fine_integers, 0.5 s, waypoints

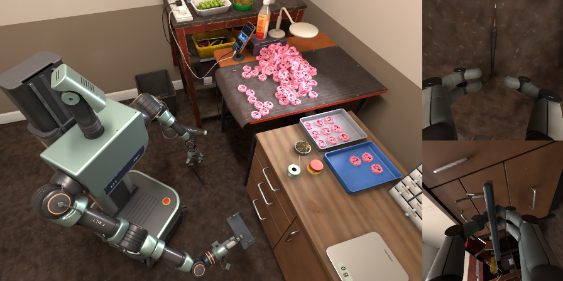R 616 81 418, 47 88 -5, -26 8 -96, 6, tips 0 -12 145, 12 11 146, -12 12 146. L 127 475 155, 12 -6 -99, -46 -89 0, 34, tips 0 26 130, 12 -25 131, -12 -25 130. Camera 671 -288 1605, -30 54 -79, 88 47 -1
61648,8130,41831,-15117,6053,-1747,609,0,-1175,14486,1151,1071,14644,-1152,1216,14643,12680,47493,15545,30159,-7275,2116,3352,0,2581,12951,1151,-2469,13068,-1152,-2494,13035

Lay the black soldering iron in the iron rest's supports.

61597,8085,32253,-15090,6064,-1737,0,0,828,13484,1152,-670,13801,-1151,-878,13645,12844,47349,5469,30161,-7275,2119,3328,0,2569,12998,1152,-2471,13110,-1152,-2489,13097
